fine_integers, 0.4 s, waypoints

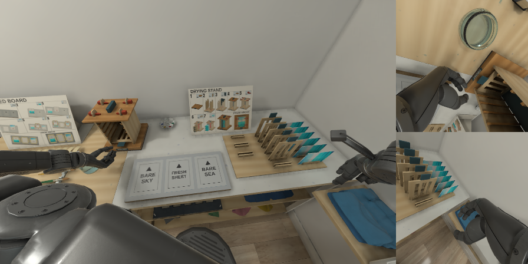R 415 -310 266, 0 0 -100, 83 -56 0, 34, tips 15 22 125, 23 71 125, 6 71 126, -10 40 66, -21 39 60. L 263 602 111, 97 3 -23, 23 5 97, 13, tips 15 -33 124, 24 -61 126, 6 -60 125, -10 -40 66, -22 -39 59. Base. Head 23 46. Camera 63 33 666, 64 27 -72, 39 -92 0
41491,-30997,26571,-27722,-14778,-63,3388,1451,2231,12454,2348,7121,12543,610,7116,12561,-1006,4011,6585,-2108,3878,5984,26256,60154,11134,13254,14280,10738,1305,1499,-3266,12400,2392,-6103,12562,601,-6041,12549,-1024,-3994,6600,-2152,-3941,5938,0,0,0,4020,7997

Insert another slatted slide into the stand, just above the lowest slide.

41554,-30984,26545,-27720,-14780,-74,3423,1461,2225,12456,2343,7105,12539,562,7162,12560,-1012,4024,6550,-2087,3919,5974,26661,57886,11407,11403,16216,8753,1333,1502,-3249,12404,2393,-6092,12560,598,-6060,12488,-1030,-3984,6594,-2122,-3953,5940,17,-14,-1,4022,7996
